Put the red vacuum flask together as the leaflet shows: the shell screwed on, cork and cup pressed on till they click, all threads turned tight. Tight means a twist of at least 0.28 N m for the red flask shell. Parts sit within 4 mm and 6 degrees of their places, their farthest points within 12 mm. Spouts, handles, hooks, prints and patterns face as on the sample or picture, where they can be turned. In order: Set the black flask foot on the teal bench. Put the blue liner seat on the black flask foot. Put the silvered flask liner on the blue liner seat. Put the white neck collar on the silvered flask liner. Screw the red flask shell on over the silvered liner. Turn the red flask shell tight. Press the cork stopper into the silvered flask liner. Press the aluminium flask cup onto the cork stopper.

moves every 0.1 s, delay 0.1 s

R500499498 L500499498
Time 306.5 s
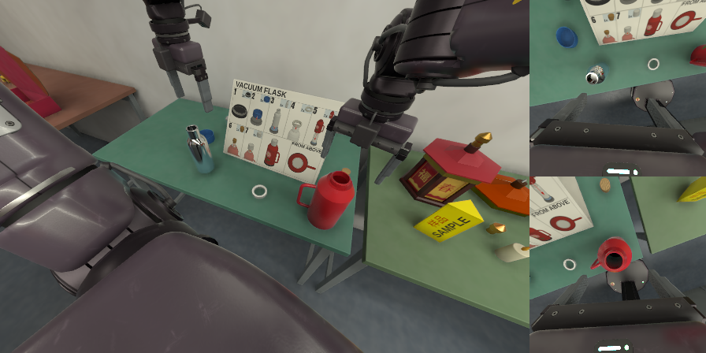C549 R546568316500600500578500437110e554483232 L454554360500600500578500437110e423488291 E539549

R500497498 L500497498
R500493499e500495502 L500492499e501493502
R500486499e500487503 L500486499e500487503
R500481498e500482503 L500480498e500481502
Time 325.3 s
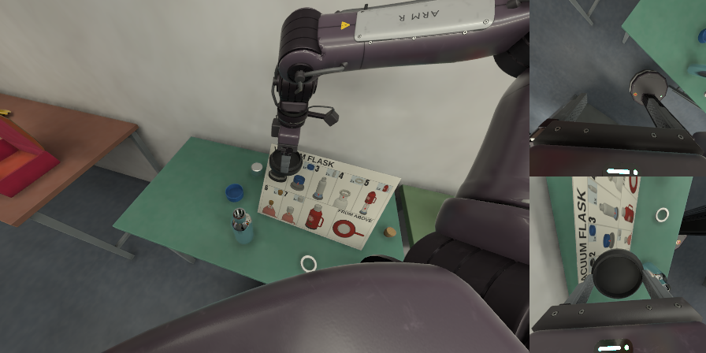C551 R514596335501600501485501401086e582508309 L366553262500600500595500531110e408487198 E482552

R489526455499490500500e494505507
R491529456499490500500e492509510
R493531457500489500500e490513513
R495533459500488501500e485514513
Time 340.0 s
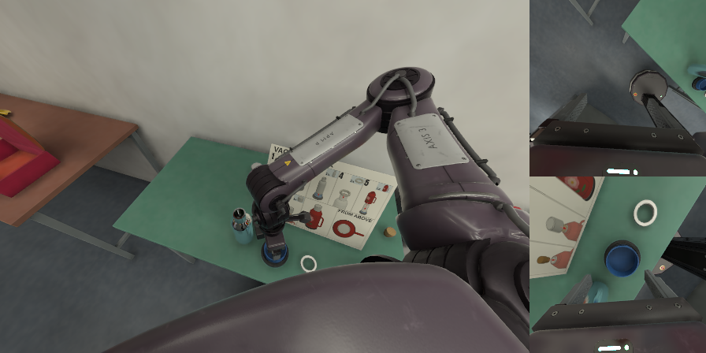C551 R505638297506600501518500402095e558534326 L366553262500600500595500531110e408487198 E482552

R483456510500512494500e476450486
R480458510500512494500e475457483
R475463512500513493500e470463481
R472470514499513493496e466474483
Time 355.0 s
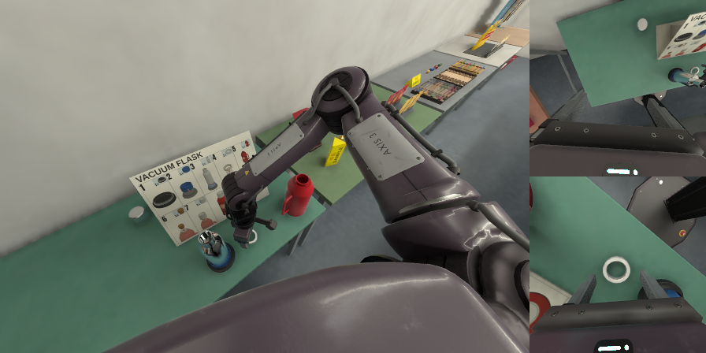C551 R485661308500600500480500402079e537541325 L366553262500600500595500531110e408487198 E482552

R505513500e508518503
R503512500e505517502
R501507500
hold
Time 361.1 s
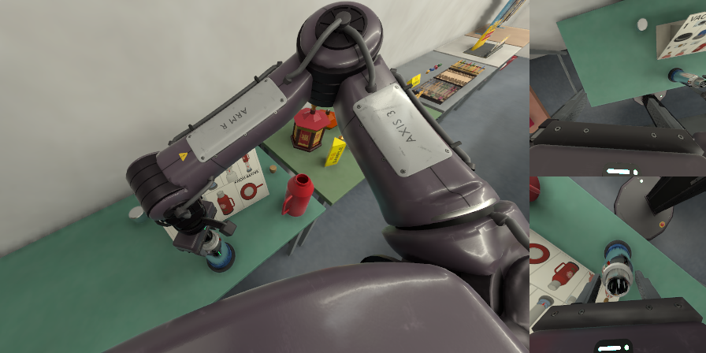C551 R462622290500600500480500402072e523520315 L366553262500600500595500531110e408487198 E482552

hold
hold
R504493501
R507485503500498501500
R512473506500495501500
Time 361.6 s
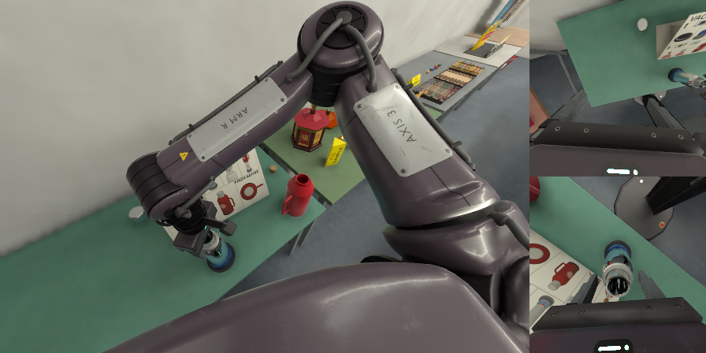C551 R462620290500600500480500402072e526519316 L366554262500600500595500531110e408487198 E482552

R519464510500493500500
R530465516500489500500
R538471522500484500500e547480499
R544478526500482500500e550484497
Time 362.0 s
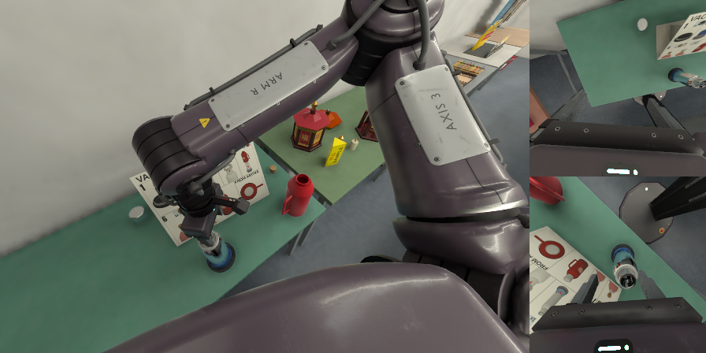C551 R472606296499600500495500400072e543510316 L366553262500600500595500531110e408487198 E482552

R546485527500482499500e550490496
R546490527500482499500e548494494
R545492528500481500500
R545496529500481500500
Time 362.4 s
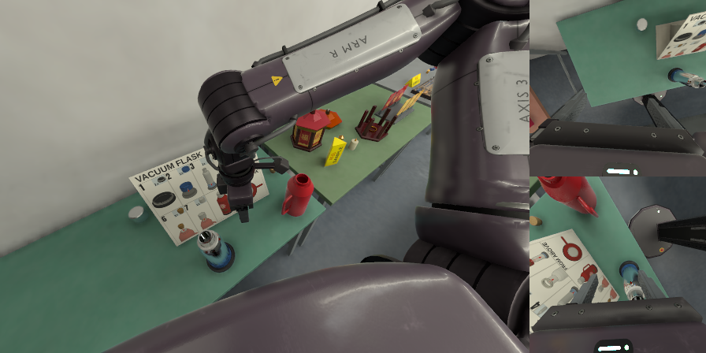C551 R491600309499600500522500403072e566506313 L366553262500600500595500531110e408487198 E482552

R546501530500481499500
R546505531500481499500
R544509532501481500500
R543513533501482500500e528510492
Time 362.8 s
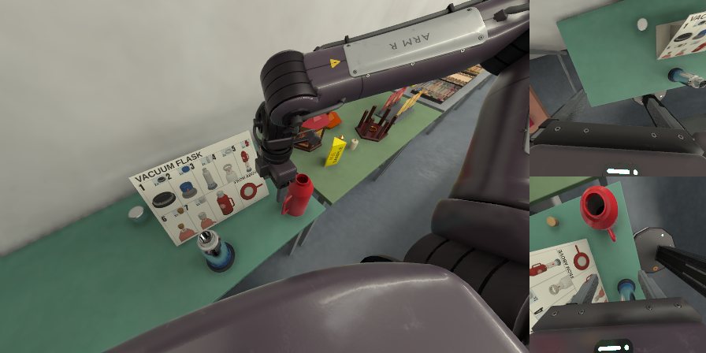C551 R511601322499600499549500413072e584511309 L366553262500600500595500531110e407487199 E482552

R541517533500483499500e522510494
R536521530501484499500e516512497
R530523525501486500500
R520519516501491500500
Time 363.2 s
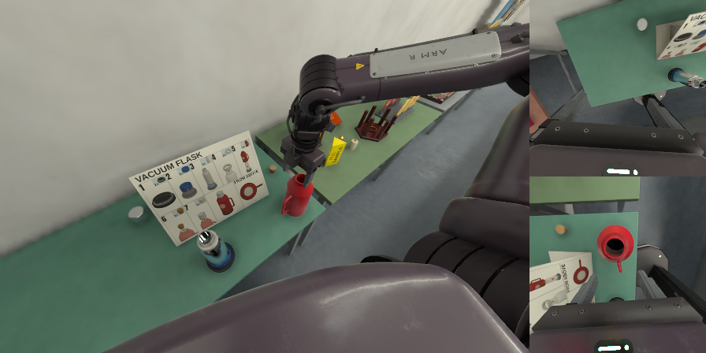C551 R527610336499600500569500428072e592516307 L366553262500600500595500531110e407487198 E482552

R512513509500495500500e504514505
R505506503e502511505
Re500504502
hold
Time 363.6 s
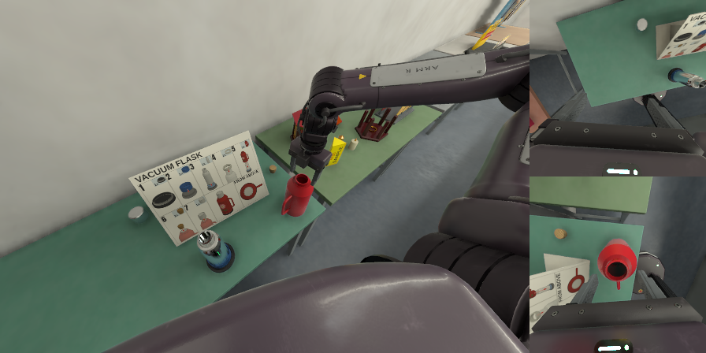C551 R532615340499600499574500433072e594520308 L366553262500600500595500531110e407487198 E482552

R500499499
hold
hold
hold
R501506501501499499500
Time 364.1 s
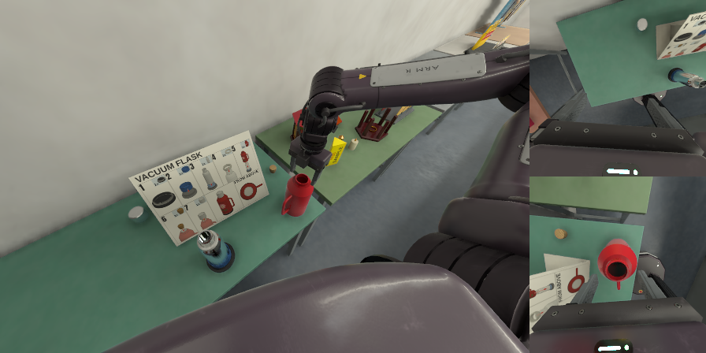C551 R532615340499600500574500433072e594520308 L366553262500600500595500531110e407487198 E482552

R502512503
R502514502
R501512501e497509506
R501508499e499508504
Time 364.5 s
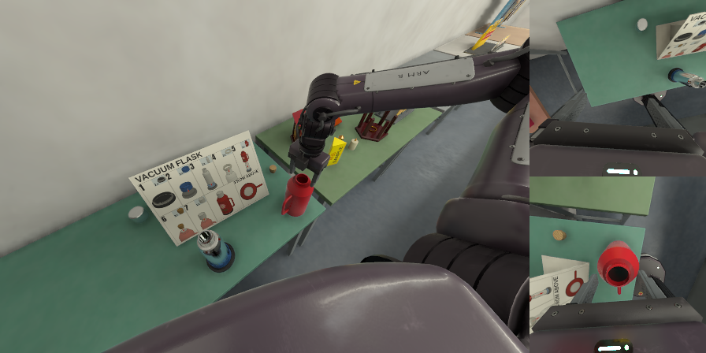C551 R532620341500600500575500434072e593522310 L366553262500600500595500531110e407487198 E482552

hold
hold
hold
hold
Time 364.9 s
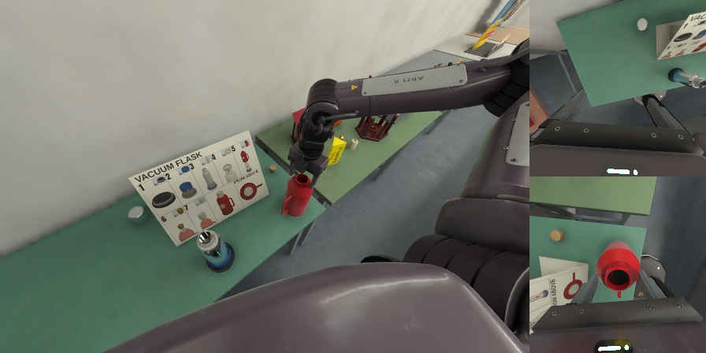C551 R532621341500600500575500433072e593523310 L366553262500600500595500531110e407487198 E482552

hold
R501499500500500500484
R501499499500500500460
R501499499500500500460
R501499499500500500460
R501499499500500500460
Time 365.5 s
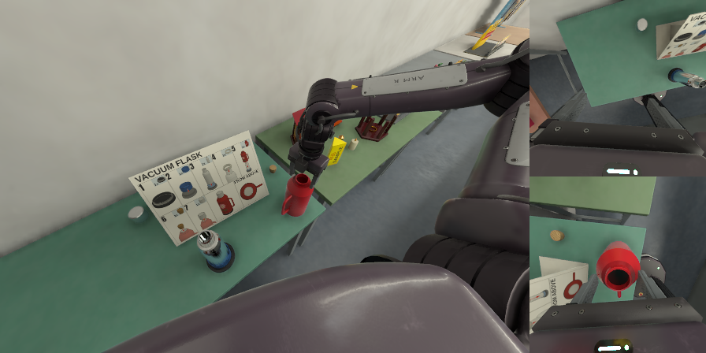C551 R532621341500600500575500433059e593523310 L366553262500600500595500531110e407487198 E482552

R500499499500500500460
R500499499500500500490
R501499499500500500490
R501499499500500500490
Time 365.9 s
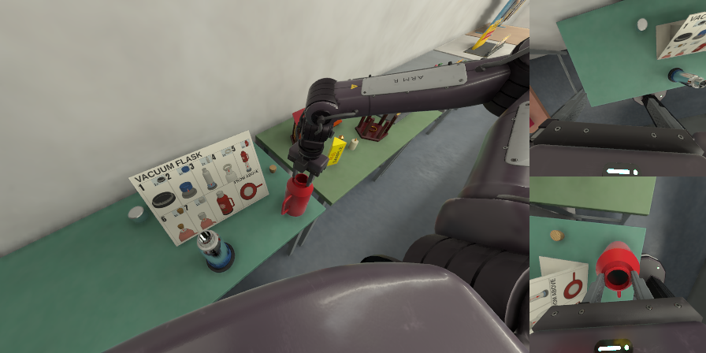C551 R532621341500600500575500433047e593523310 L366553262500600500595500531110e407487198 E482552

hold
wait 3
R499493498500501500500
R496485495500503500500
R489474490501506500500
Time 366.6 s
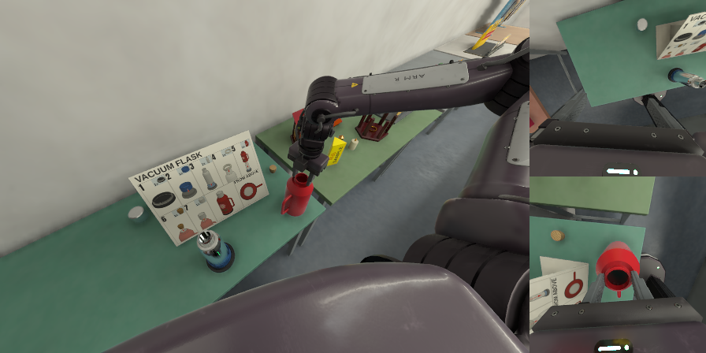C551 R531618341500600500573500432047e593522310 L366553262500600500595500531110e407487198 E482552

R482465486500509500500
R476459482500512500500
R472458479500514500500e484475497
R470459477500514500500e479469494
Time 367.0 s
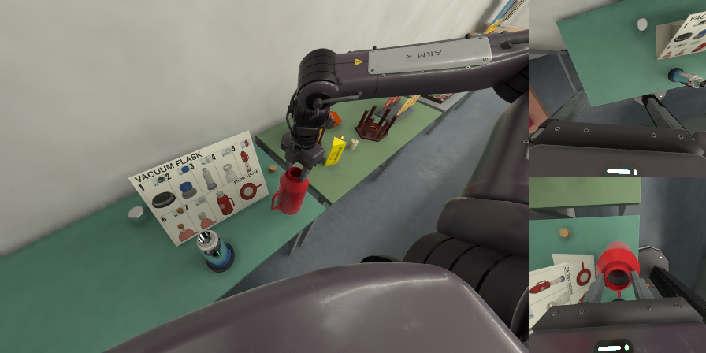C551 R521601333500600500560500420047e589514308 L366553262500600500595500531110e407487198 E482552

R469460477500514501500e477467491
R469461477500514501500e475468488
R468461477500513500500e473467485
R467462477500513500500e472473487
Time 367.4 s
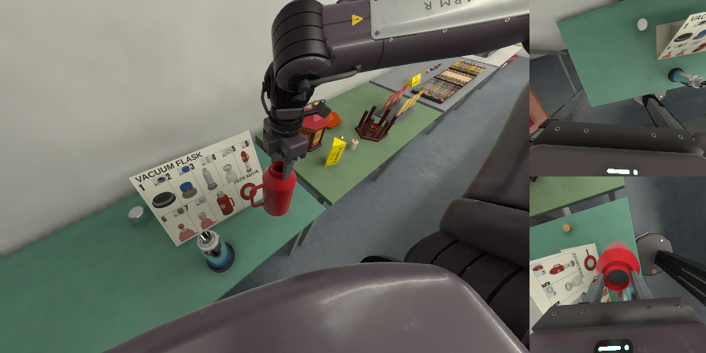C551 R505582322501600501540500408047e578499303 L366553262500600500595500531110e407487198 E482552

R466463476500513501500e473480491
R465467475500513501500e472480488
R464469474500513501500e469479485
R463473471500513500500e467484488
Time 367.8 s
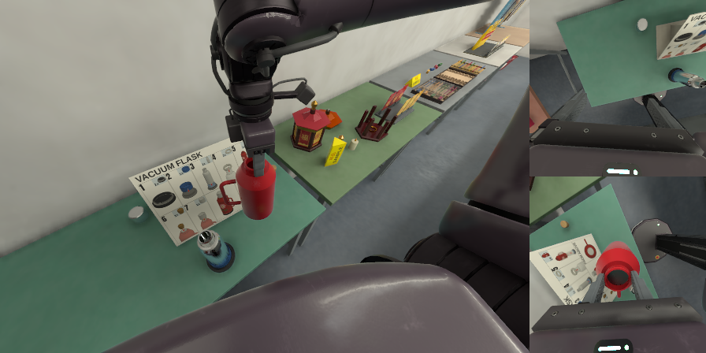C551 R491569313500600501523501403047e566490297 L366553262500600500595500531110e408487198 E482552

R461477469500514500500e465489492
R460483468500514501500e463493494
R460489468500514501500
R462496469500514501500
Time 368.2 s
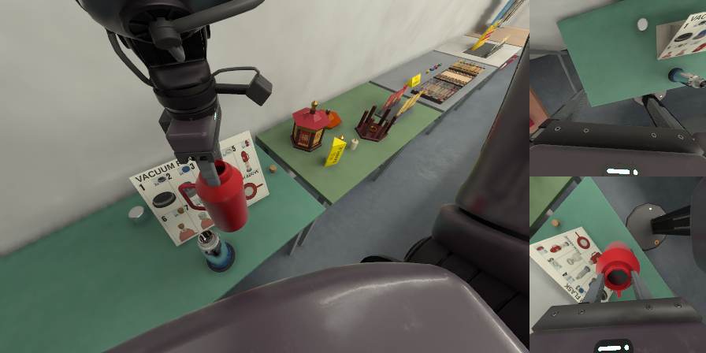C551 R471561297500600501499501400047e550486294 L366553262500600500595500531110e408487199 E482552

R467502472500513501500e466500494
R477507480499509500500e476499492
R488507488500505500500e486500496
R497504495500502501500e494501500
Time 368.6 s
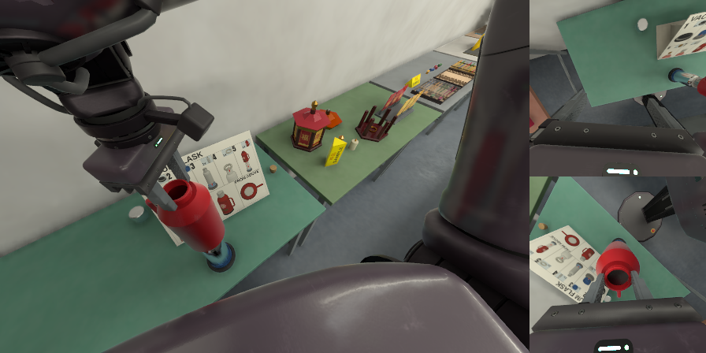C551 R462564290501600500488500401047e540486291 L366553262500600500595500531110e408487199 E482552

hold
hold
hold
hold
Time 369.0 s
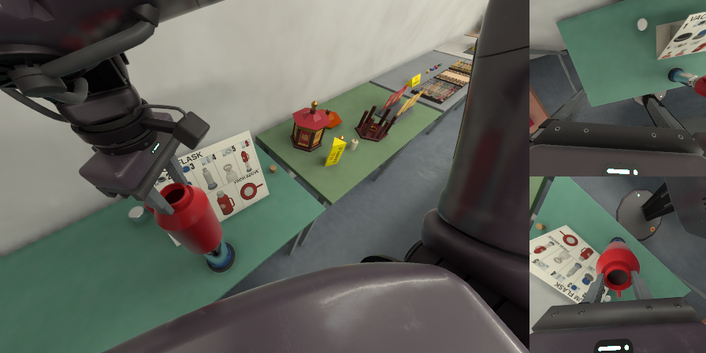C551 R461564290500600500488500401047e539486291 L366553262500600500595500531110e408487199 E482552

hold
R501499499
hold
hold
hold
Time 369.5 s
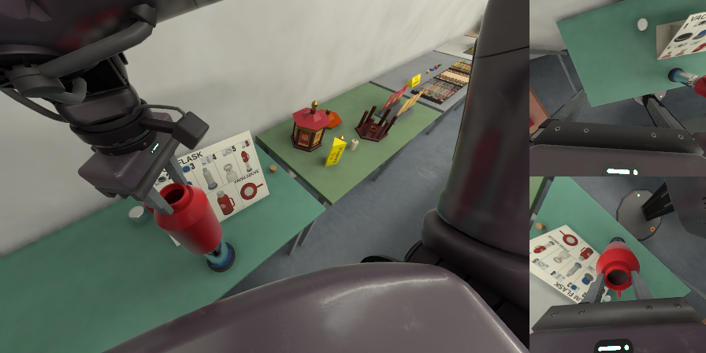C551 R461564290500600500488500401047e539486291 L366553262500600500595500531110e408487199 E482552

hold
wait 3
R502506499
R502514499
R502527500
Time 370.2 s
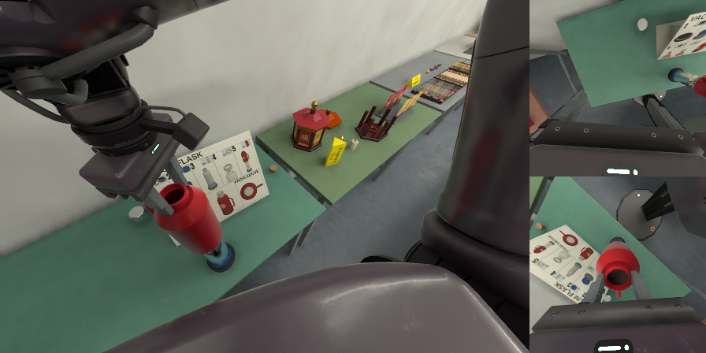C551 R461566290500600500488500401047e539487293 L366553262500600500595500531110e408487199 E482552

R502539500
R502547500
R502551499
R502552499
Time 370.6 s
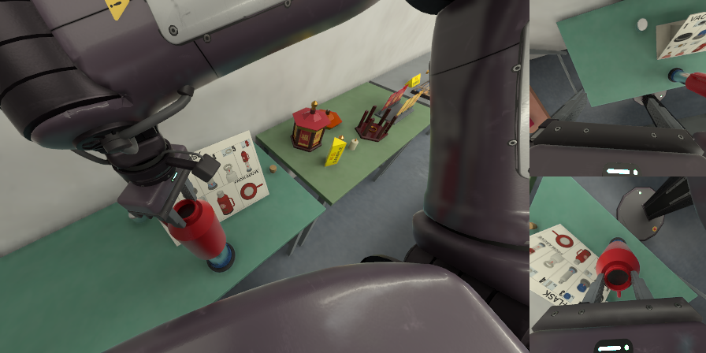C551 R461584290500600500488500401047e534495302 L366553262500600500595500531110e408487199 E482552

R502550499
R502541499e484517509
R502532499
R501522499
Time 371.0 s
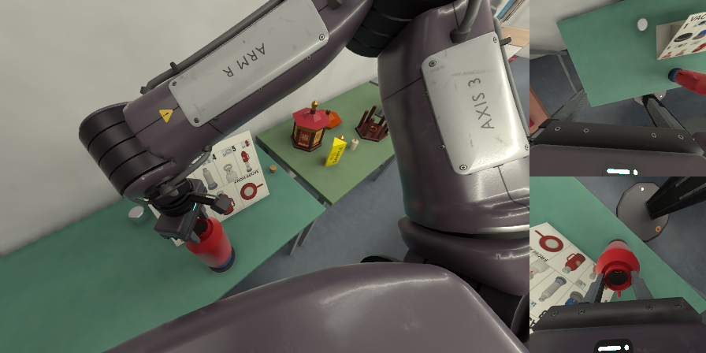C551 R462605290500600500488500401047e528503306 L366553262500600500595500531110e408487198 E482552

R502516499
R502508499
hold
hold
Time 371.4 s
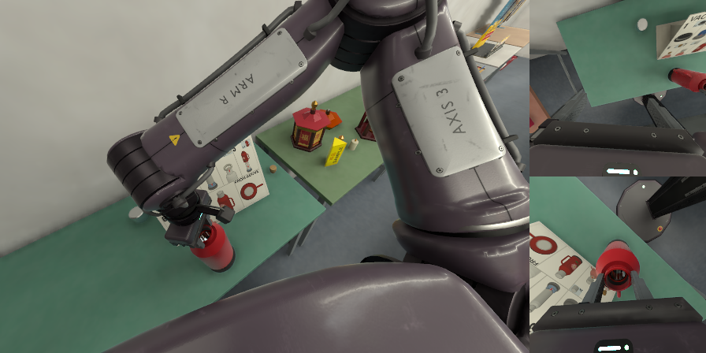C551 R462611290500600500488500401047e526505308 L366553262500600500595500531110e408487198 E482552

R501498500
hold
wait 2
R502502499
R502504499
